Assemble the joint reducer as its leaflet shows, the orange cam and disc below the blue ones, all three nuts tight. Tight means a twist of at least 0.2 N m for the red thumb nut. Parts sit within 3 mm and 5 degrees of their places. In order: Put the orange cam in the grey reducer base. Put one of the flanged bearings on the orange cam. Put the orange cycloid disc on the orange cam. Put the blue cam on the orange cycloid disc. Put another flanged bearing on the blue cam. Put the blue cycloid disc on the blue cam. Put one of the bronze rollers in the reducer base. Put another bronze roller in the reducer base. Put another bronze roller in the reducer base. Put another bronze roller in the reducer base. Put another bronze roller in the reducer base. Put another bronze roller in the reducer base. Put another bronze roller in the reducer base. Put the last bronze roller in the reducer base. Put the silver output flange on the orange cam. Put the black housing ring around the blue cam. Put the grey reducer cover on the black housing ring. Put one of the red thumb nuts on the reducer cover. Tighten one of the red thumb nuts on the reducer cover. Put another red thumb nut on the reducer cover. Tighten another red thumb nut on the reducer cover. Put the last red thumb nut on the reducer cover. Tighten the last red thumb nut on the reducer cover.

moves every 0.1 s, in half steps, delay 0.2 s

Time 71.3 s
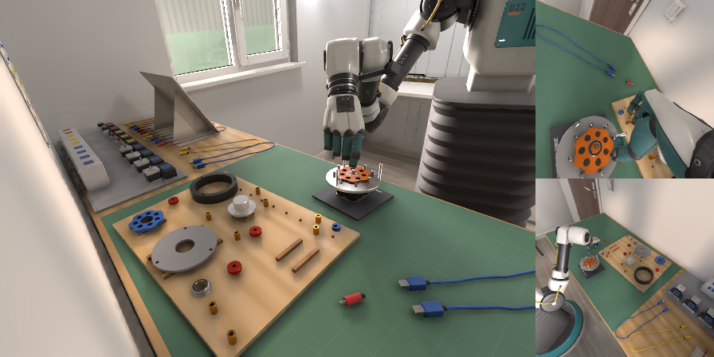C529 R540570384500600500492500400028t517516608i516574607m506543574r490540566l479539560e575566462

R483508466500462500500i500498500
R483508466498462501500
R483508466498462501500t500502500
R483510466498462501500t500501500i500498499
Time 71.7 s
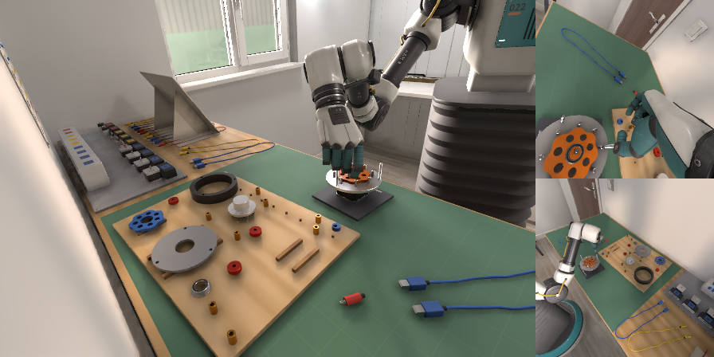C529 R535573376500600500522500403018t517523606i517569608m506543574r490540566l479539560e572561452

R485510465500462500500t501503499i501495498m500500498r500501498l500501498
R483508466500462500500t500501500i500501500m500501500r500500501l500501500
R487506468498464501500i499502501r500500501l500500501
R487506473498470501500t500500501i499503501m500500501l500499501
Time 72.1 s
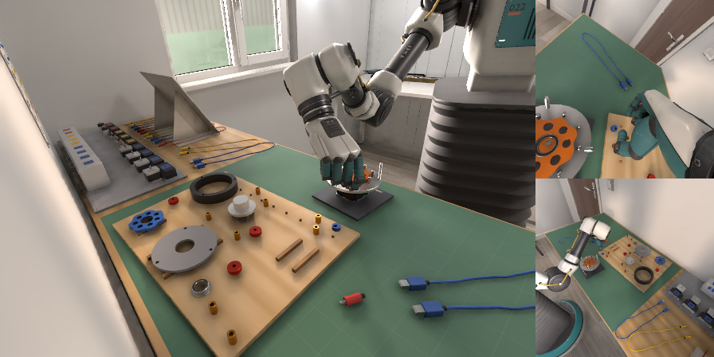C529 R531576369501600501548500412014t517525606i518566607m506543573r490540565l479540559e570552440

R494502485501482502500
hold
hold
R504496503498500501500
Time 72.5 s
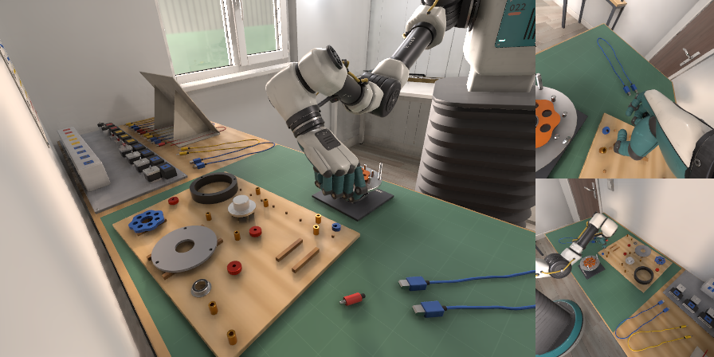C529 R529577365500600501560500420016t517526607i517569608m506544574r490540566l478539560e570545433

hold
hold
hold
hold
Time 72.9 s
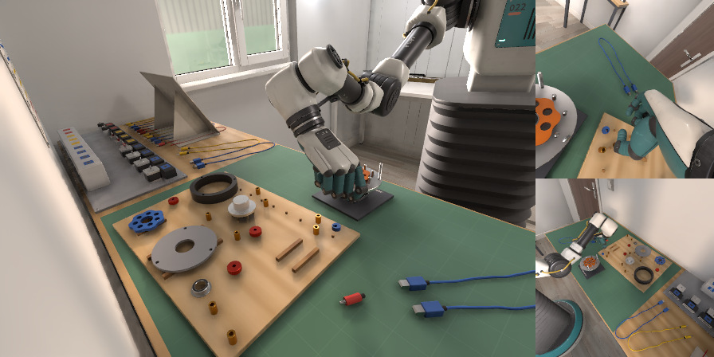C529 R529577365500600500560500420016t517526607i517569608m506543574r490540566l478539560e570546434

hold
hold
hold
R504496503
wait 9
R504520503500508500500
R504542503500516500500
R503554505500520500500
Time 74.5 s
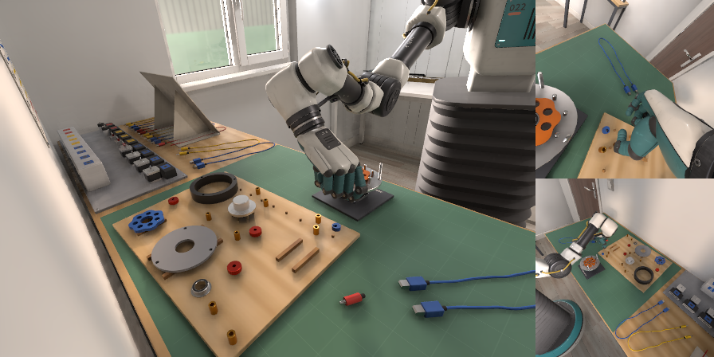C529 R529577365500600500560500420016t517526607i517569608m506543574r490540566l478539560e570547434

R502550504500520500500
R504548503500514500500
R504542503
R503534501499502503500
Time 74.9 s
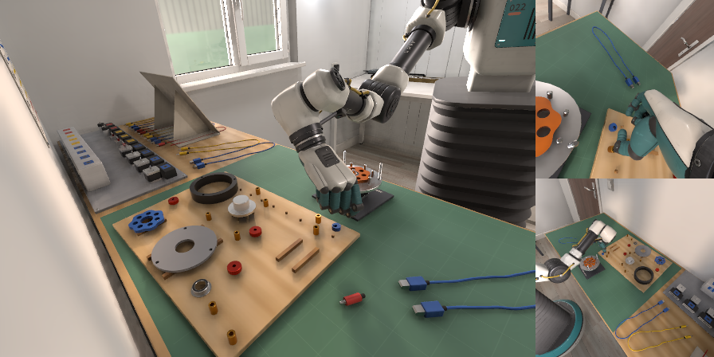C529 R529588366501600500549500413016t517526607i517569608m506543574r490540566l478539560e572553438

R503528501
R503522501
R504514503500500500500
R503506501
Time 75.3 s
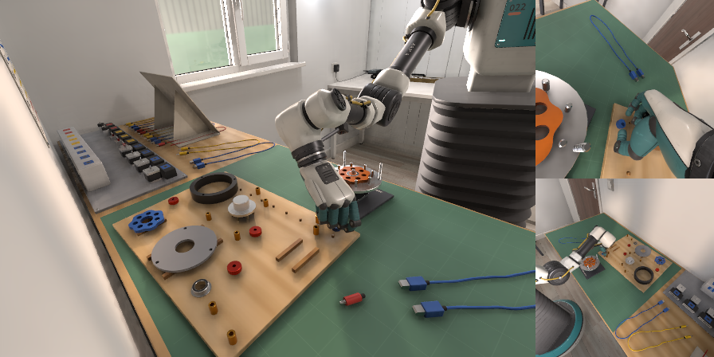C529 R529597366500600500547500412016t517526607i517569608m506543574r490540566l478539560e574554439

hold
hold
hold
hold
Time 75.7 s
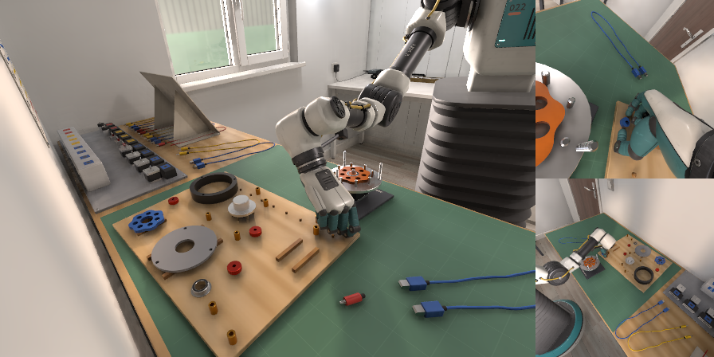C529 R529598366500600500547500412016t517526607i517569608m506543574r490540566l478539560e574554438

hold
R503498501
R503500501
hold
R503500501
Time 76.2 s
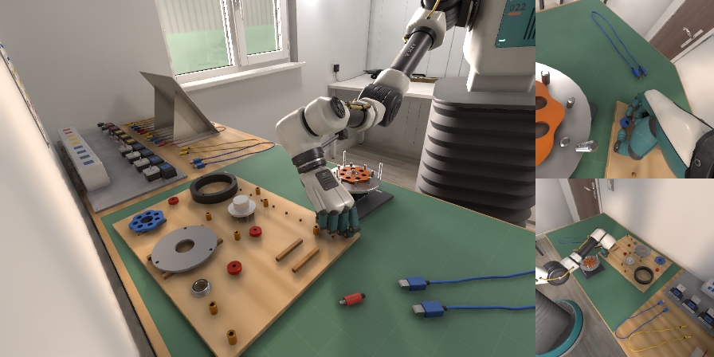C529 R529598366500600500547500412016t517526607i517569607m506543574r490540566l478539560e574554438

R503496501
hold
hold
hold
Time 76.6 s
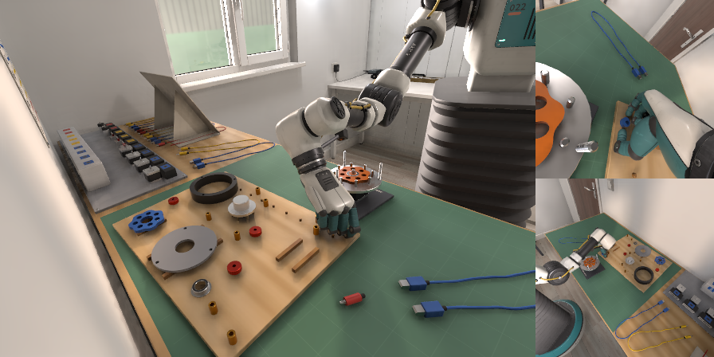C529 R529598366500600500547500412016t517525607i517569607m506543574r490540566l478539560e574554438

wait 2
Rt500505500i500495501
hold
Ri501495500
Ri501495500
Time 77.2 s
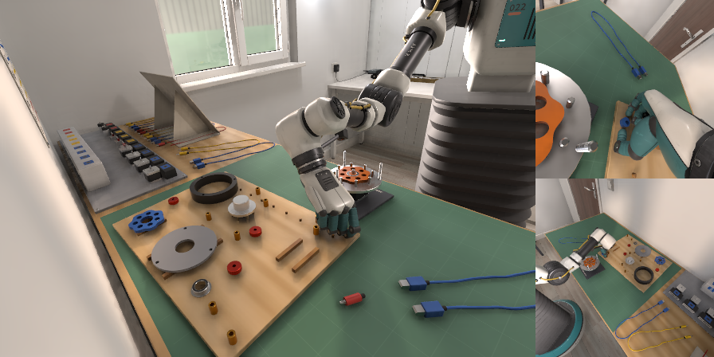C529 R529598366500600500547500412011t517529607i517565608m506543574r490540566l478539560e574554438

Ri501495500
Rt500501500i500495500
Rt501500500i500499500
Rt501501498i500498498m500500499r500500499l501501499
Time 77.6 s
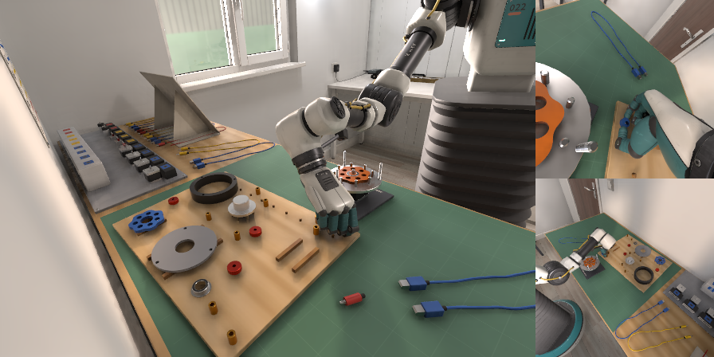C529 R529598366500600500547500412007t517530607i518560608m506543574r490540566l478539560e574554438

Rt501503498i501497498m500500497r500500497l501500497
Rt500503498
Rt500504499i501496499m500500497r500500497l501500497
Rm500500497r500500497l501500497
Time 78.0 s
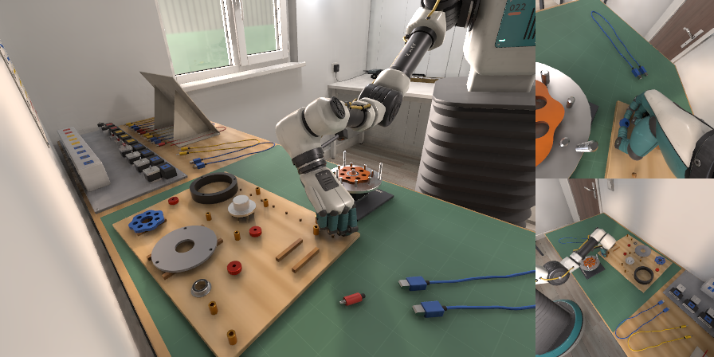C529 R529598366500600500547500412006t518531606i518560607m506543572r490540564l479539558e574554438

R504488503m500500497
R504472503m500500497r500500497l500500498
R503454501500502500500
R502436499500506500500m500500497r500501498l500501499
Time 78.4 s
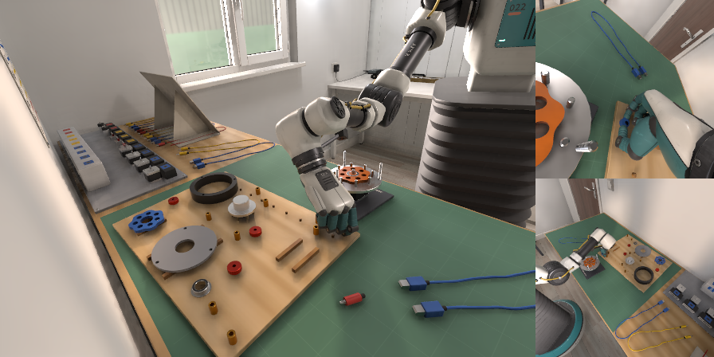C529 R529596366500600500547500412005t518532606i519560608m506544568r490540561l479539554e574554439

R505430502500514500500
R507434508500526500500
R511446517500534500500t499502499m500501499r500501499l500501499
R516454525500538500500
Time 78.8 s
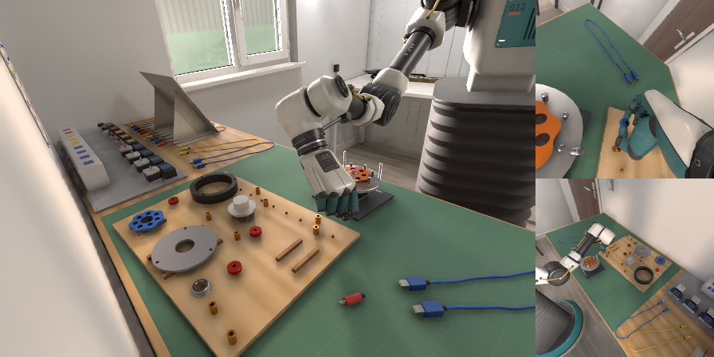C529 R529584367500600500538500408005t518532606i519560608m506544565r490540559l479540553e573555441

R520460532500540500500
R523468538500540500500t500502499r499501499
R526472543500540500500
R527476545502538499500
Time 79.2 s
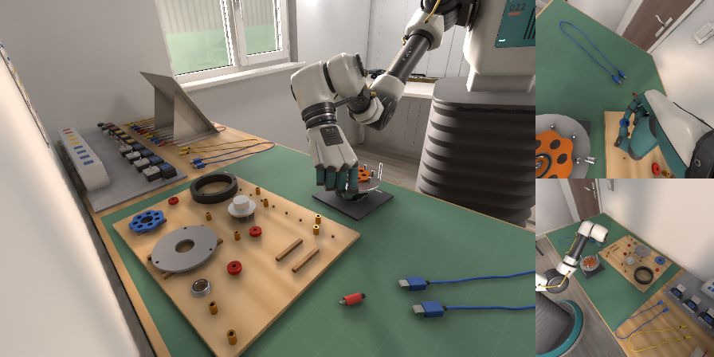C529 R533576373500600500511500401005t517532606i519560608m506544565r490541558l478541553e575562450

R529480544502538499500
R527484545502538499500
R528486546500540500500
R528486546500540500500
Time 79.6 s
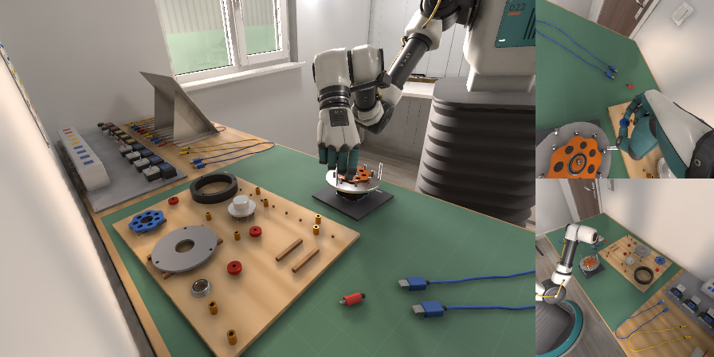C529 R538572382500600500483500401005t517532606i519560608m506544565r490542558l478541552e578568459

R530490547500540500500
R531496547502538499500
R528506542502538499500
R522520536502538499500
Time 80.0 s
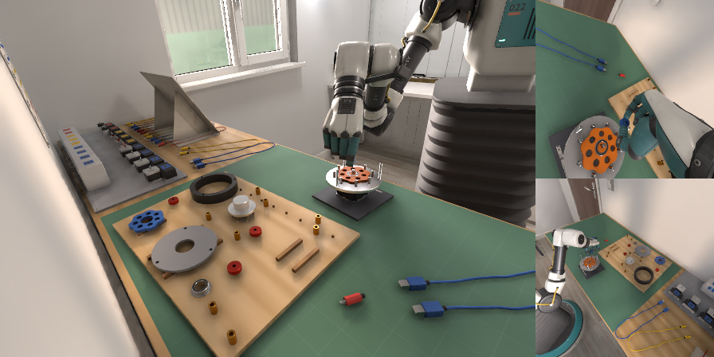C529 R543571392500600499456500410005t517532606i519560608m506544565r490542558l478541552e584573467

R516530525503532501500
R509534513501518502500
R504528503
R502514499
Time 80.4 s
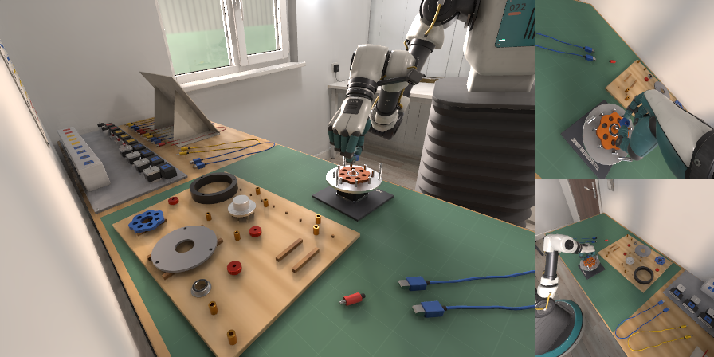C529 R546575397500600500438500421005t517532606i519560608m506544565r490542558l478541552e594578468

hold
hold
hold
hold
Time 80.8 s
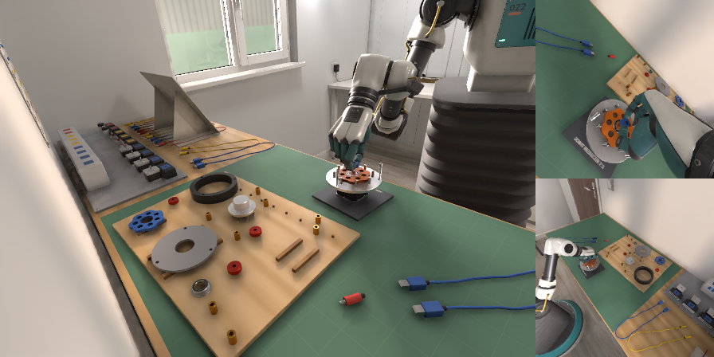C529 R546579397500600500438500422005t517532606i519560608m506544565r490542558l478541552e596579469

hold
R502498499
hold
hold
R504496498
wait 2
Ri500495497
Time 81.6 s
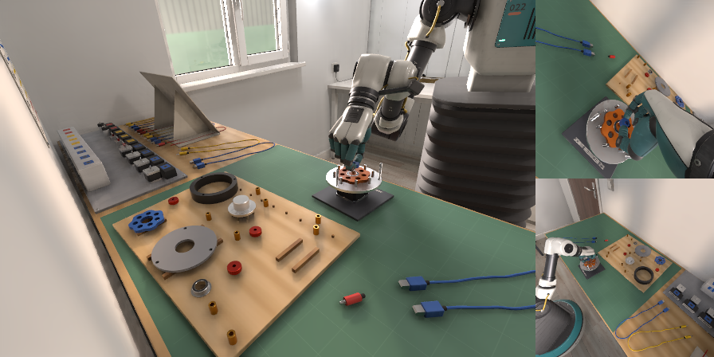C529 R546579397500600500438500422005t517532606i519560608m506544565r490542558l478541552e596579469

hold
hold
hold
hold
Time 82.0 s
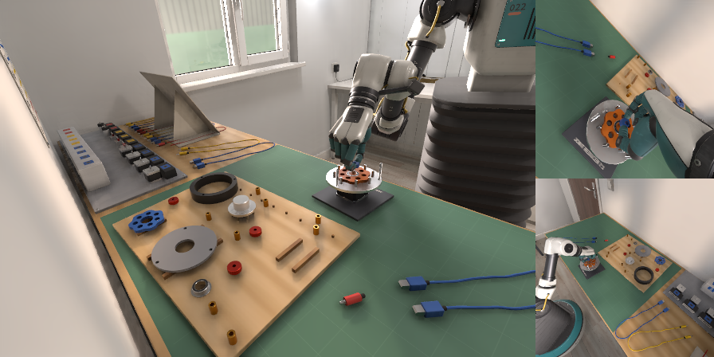C529 R546579397500600500438500422005t517532606i518560608m506544565r490542558l478541552e596579469

hold
R502500499t500503498i501493496m500500499r500501499l500501499
R502504499t500504498
R502508499
R502506499m500501499r500501499
R502504499l500500499
R503502501
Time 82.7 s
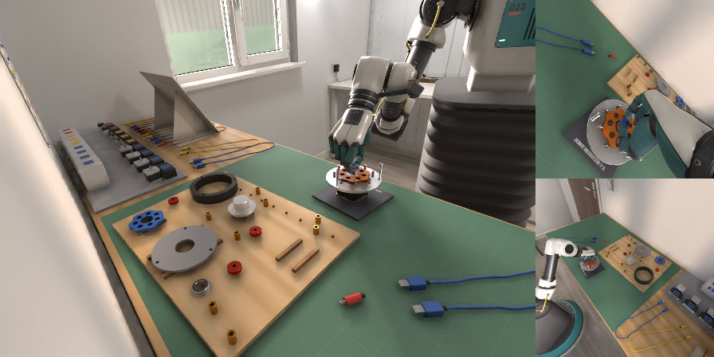C529 R546580397500600500438500422005t517532606i518560608m506545564r490543557l478542552e596579469

R503502501
hold
R502500499
R502502499
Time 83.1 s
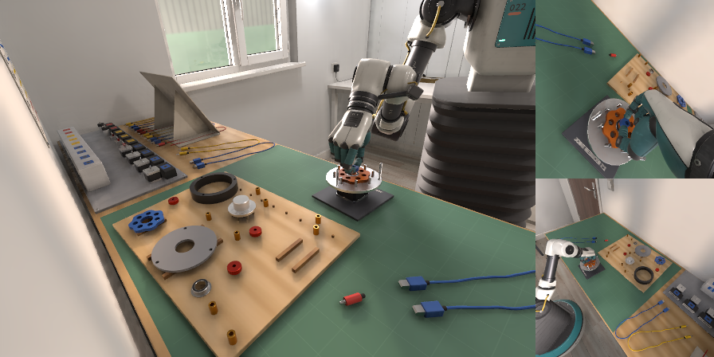C529 R546581397500600500438500422006t517532606i518560608m506545563r490543556l478542551e597579470

R502504499
R503504501
R503506501
R503506501
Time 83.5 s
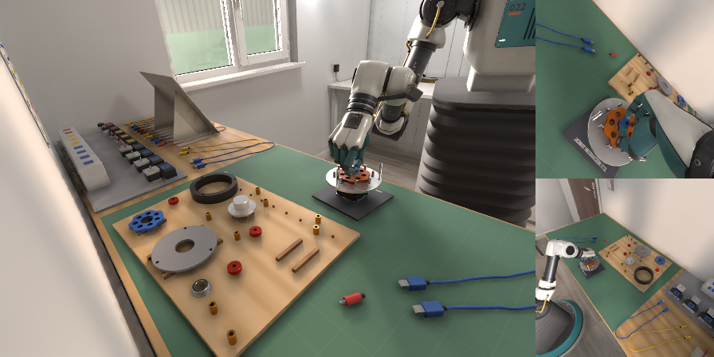C529 R546583397500600500438500422006t517532606i518560608m506545563r490543556l478542551e597579470

hold
R504500498
hold
hold
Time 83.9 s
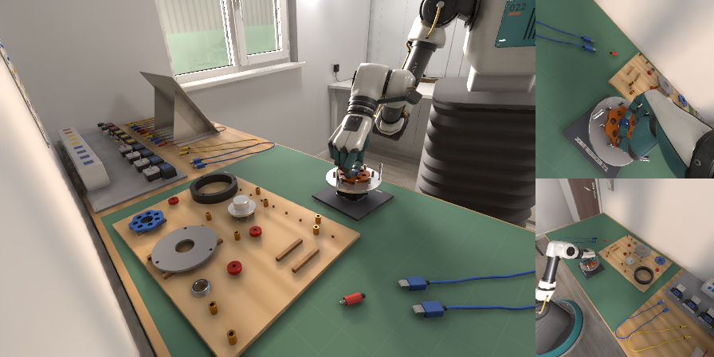C529 R546584397500600500438500422006t517532606i518560608m506545563r490543556l478542551e598580471

hold
Rt500502499i501496498
Rt500501500i500499500
R503496501t500498500i500502500
Rt500496500i500504500
Rt499490499i499510499m500499502r500499502l500499501
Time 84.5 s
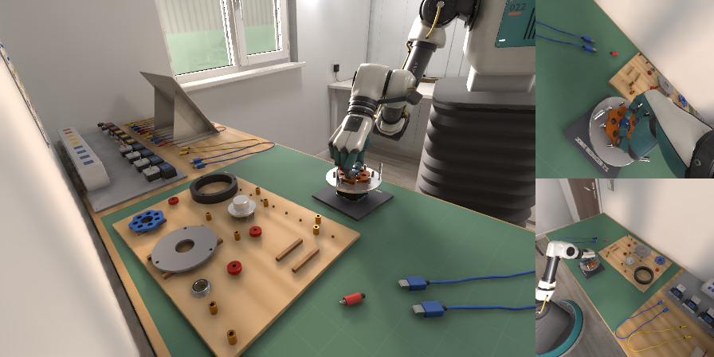C529 R546584397500600500438500422008t517531607i518562608m506545563r490543556l478542551e598580471

Rt499489500i498513499m500498506r500498503l501498504
Rt499492501i498509500m500498507r500498507l501497504
Rt500497500i499504500m500499507r500499504l501499505
Rm500500505r500500504
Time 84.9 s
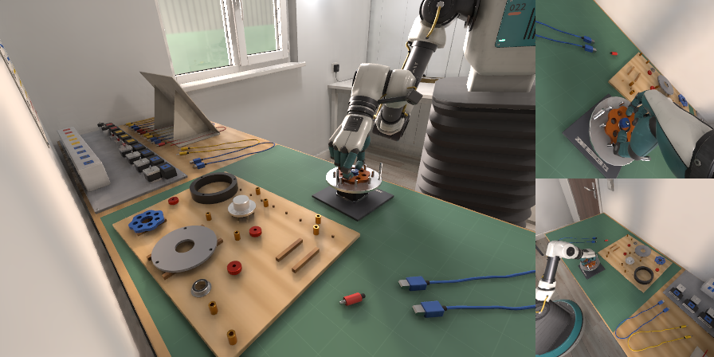C529 R546584397500600500438500422024t516520607i516574607m506543569r490541561l478539555e598580471

Rm500500504r500500502l501500502
Rr500500502l500500502
Rr500500502
R502486499l500500502
R502466499r500499501
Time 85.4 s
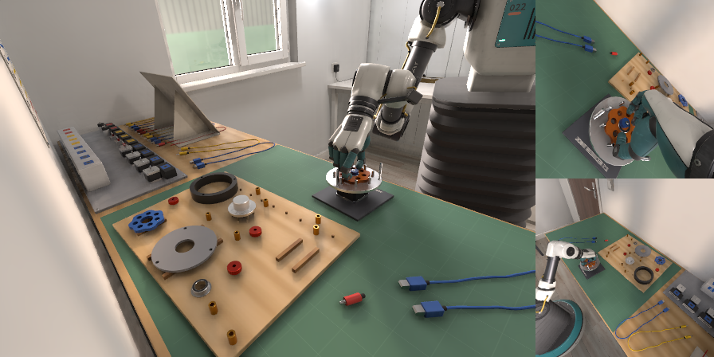C529 R546584397500600500438500422024t517520606i516574607m506543574r490541564l478539558e598580471

R497444504500504500500r500499501
R484430513502510499500
R464434526502514499500
R440456544500516500500
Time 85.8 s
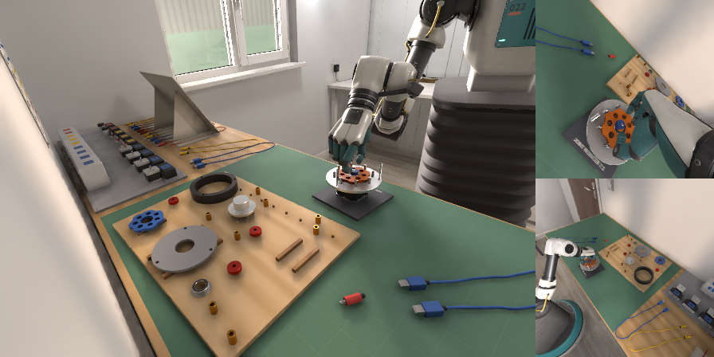C529 R545576397500600500436500423024t517520606i516574607m506543574r490540566l478539559e592577468

R420480558500518500500
R412496564500520500500
R409502564500520500500
R409504559500520500500
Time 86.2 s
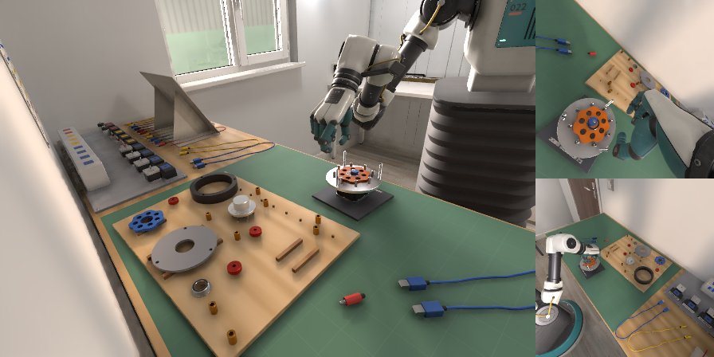C529 R532569407500600500427500431024t517520606i516574607m506543574r490540566l478539559e571563489

R406500557498522501500
R405498552498520501500
R403498551499520503500
R402496550501520502500
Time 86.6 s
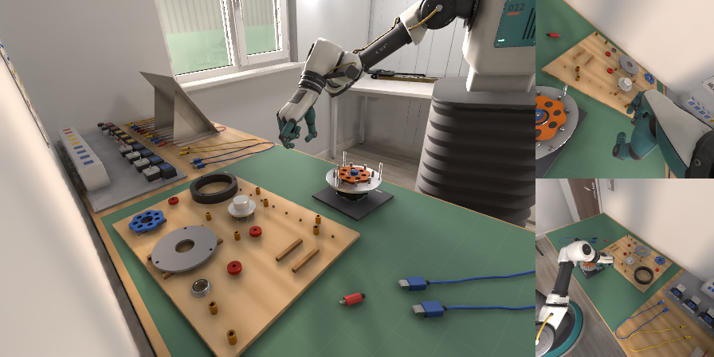C529 R512570419501600500418501443024t517520606i516574607m506543574r490540566l478539559e557536510

R402496550501520502500
R402496554500520500500
R406496561500520500500
R409494566499520503500
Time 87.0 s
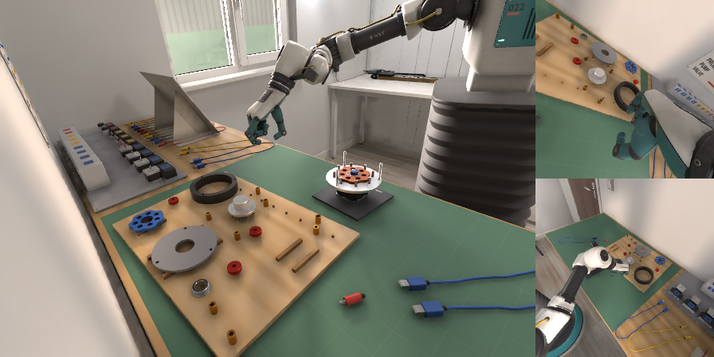C529 R489570431501600500410501456024t517520606i516574607m506543574r490540566l478539559e554526512

R413496571499520503500
R418496575501522502500
R426498573501520502500
R432498572501518502500
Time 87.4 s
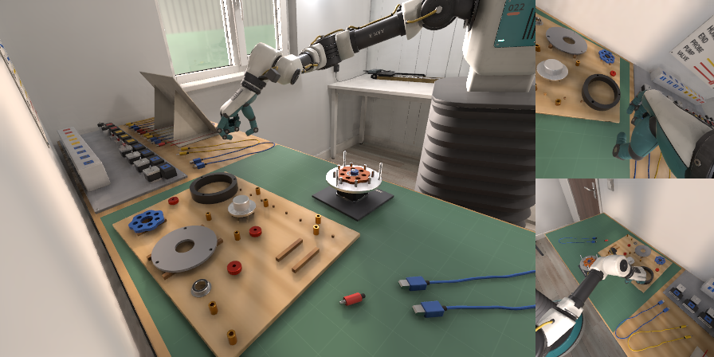C529 R472570444501600500405500468024t517520606i516574607m506543574r490540566l478539559e553526509

R443498566501516502500
R456496554501514502500
R470496537501510502500
R487496518
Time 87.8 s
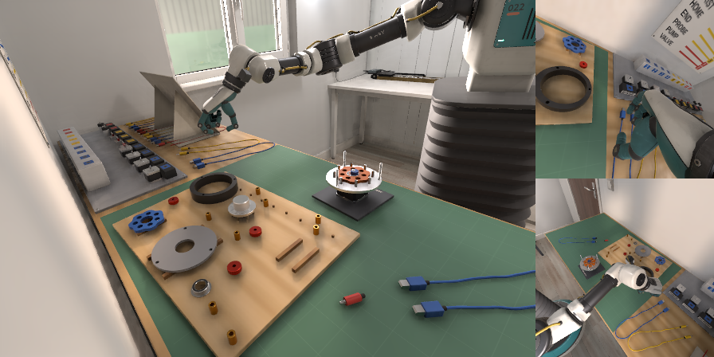C529 R458570458500600500402500480024t517520606i516574607m506543574r490540566l478539559e552529504

hold
hold
hold
hold
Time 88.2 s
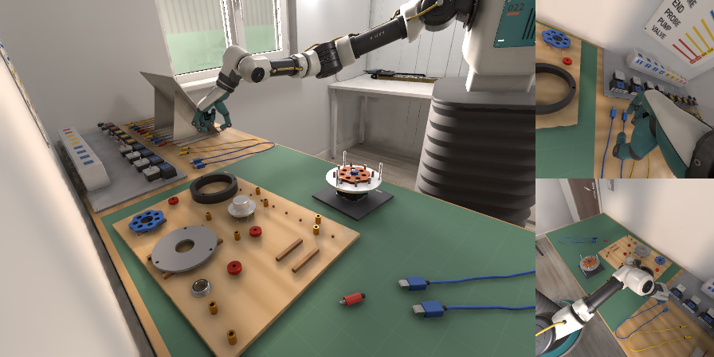C529 R455570461500600500401500483024t517520606i516574607m506543574r490540566l478539559e551530503

hold
R505496502
hold
R505494502
hold
R504496500
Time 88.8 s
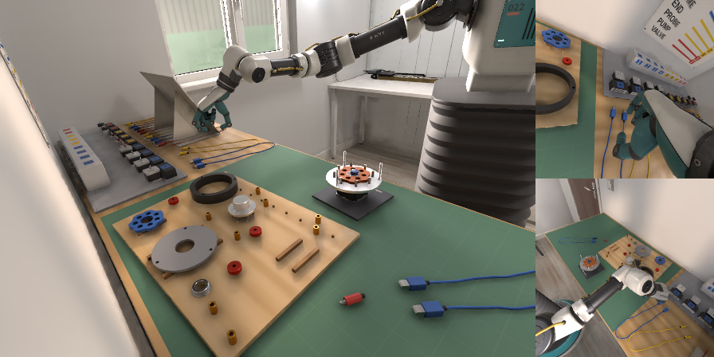C529 R455570461500600500401500483024t517520606i516574607m506543574r490540566l478539559e552530503

hold
B500499502
B499496509
B499492521
B499487534
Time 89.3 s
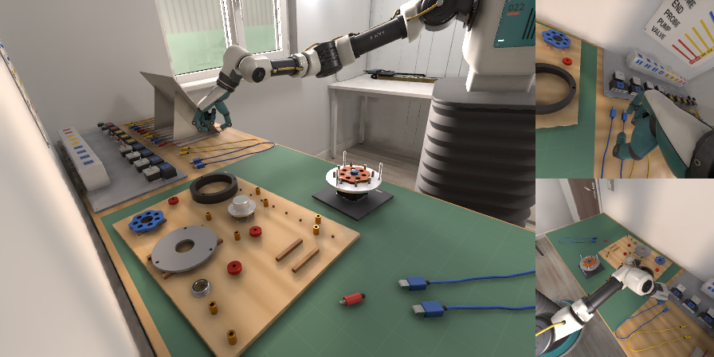C529 R455570460500600500402500483024t517520606i516574607m506543574r490540566l478539559e550530502

B498482545
B497478555
B497476563
B498473569
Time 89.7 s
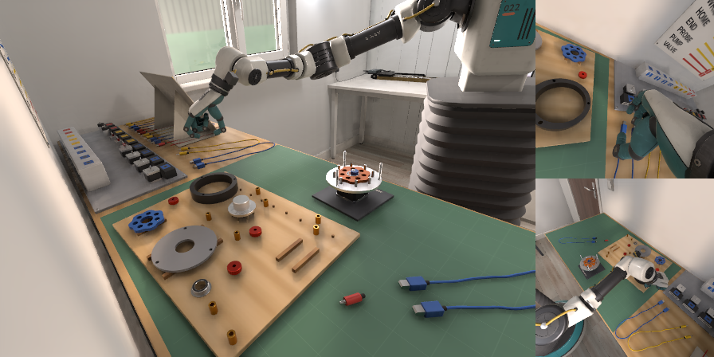C529 R450570436500600500405500469024t517520606i516574607m506543574r490540566l478539559e540530491

B498471573
B497471575
B497471575
B498471573
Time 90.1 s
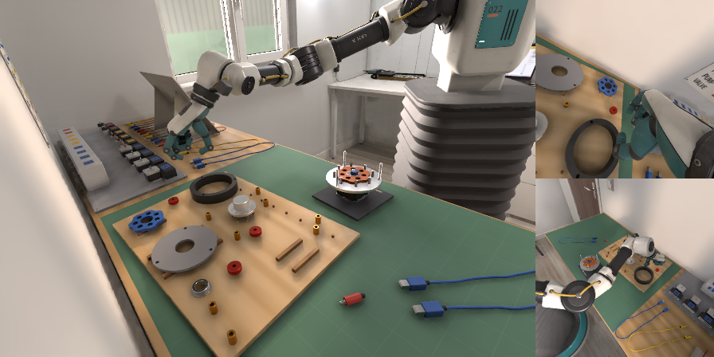C529 R450570396500600500414500449024t517520606i516574607m506543574r490540566l478539559e525530469

B498473567
B498476562
B498480553
B498483543
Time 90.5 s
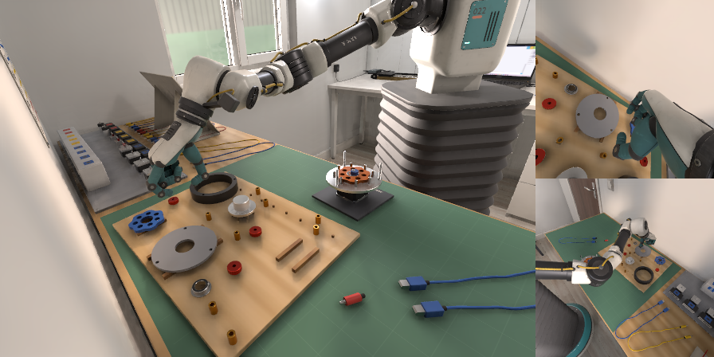C529 R457570358500600500426500432024t517520606i516574607m506543574r490540566l478539559e516530446

B498488532
B499493519
R505494505500500500500
hold
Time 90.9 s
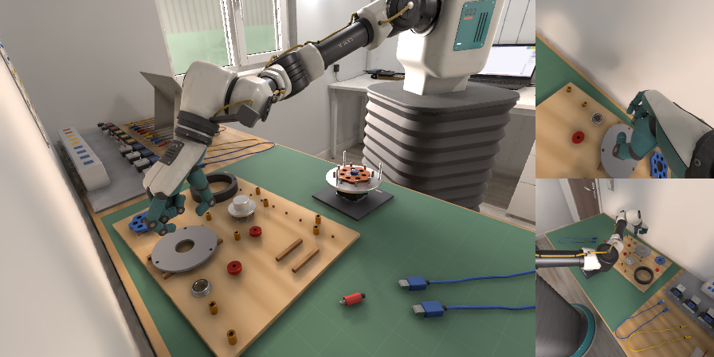C529 R464570340500600500434500425024t517520606i516574607m506543574r490540566l478539559e513530434

R503496505
hold
hold
hold
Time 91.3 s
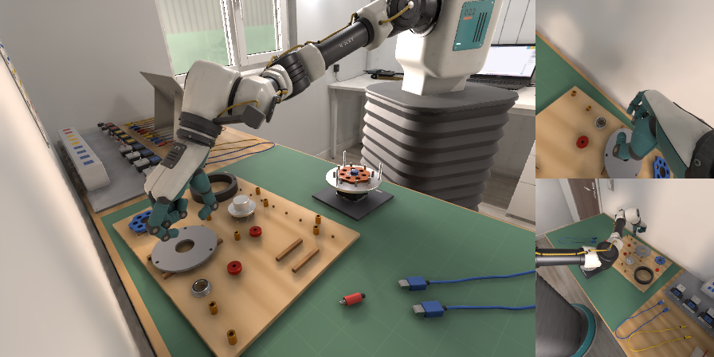C529 R465570340500600500434500425024t517520606i516574607m506543574r490540566l478539559e513530434

hold
hold
R501512496
R498528487
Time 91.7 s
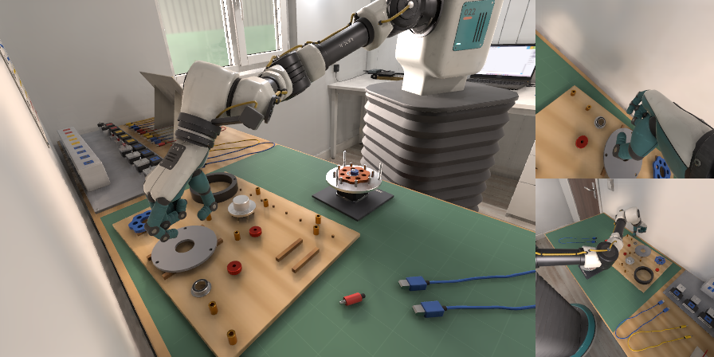C529 R465570340500600500434500425024t517520606i516574607m506543574r490540566l478539559e514530434

R498542479500498500500
R496544477
R499540482
R500530486
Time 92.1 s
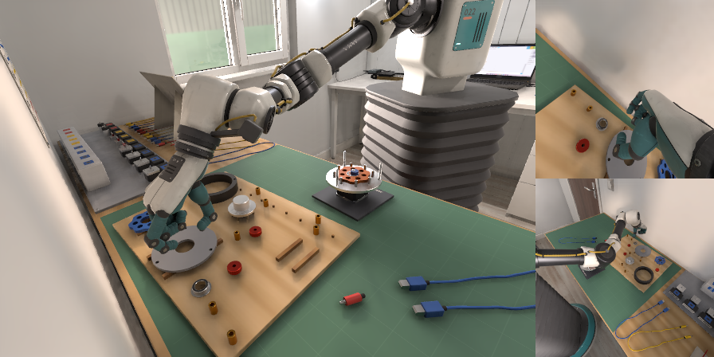C529 R463578337500600500434501425024t517520606i516574607m506543574r490540566l478539559e520537425

R501514494
R502502500
hold
hold
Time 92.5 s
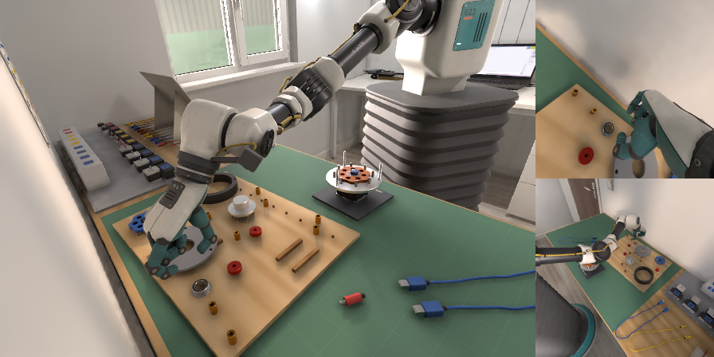C529 R463583334500600500435500424024t517520606i516574607m506543574r490540566l478539559e524539420

hold
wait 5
R506516503500488500500
R510538504498476500500
R511548504498474500500
